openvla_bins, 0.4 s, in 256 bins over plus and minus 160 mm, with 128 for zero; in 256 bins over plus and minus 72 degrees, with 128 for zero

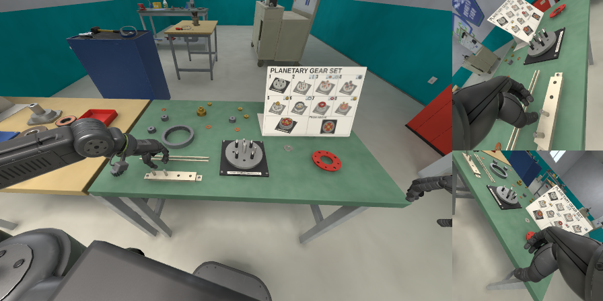R 409 118 305, 0 67 74, -34 -69 64, 40, tips 13 13 105, 18 66 105, 3 65 105, -10 66 102, -23 68 92. L -226 43 512, 0 67 74, -68 55 -49, 19, tips 13 -23 104, 19 -55 105, 6 -55 105, -8 -34 56, -18 -33 50. Base. Head 16 47. Camera 495, 0 -68 -74

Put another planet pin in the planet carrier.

128 128 128 128 128 128 127 128 128 128 128 128 128 128 128 128 128 128 128 128 128 128 129 128 129 128 128 128 61 128 128 128 128 128 128 128 128 128 128 128 128 128 128 128 128 128 128 128 128
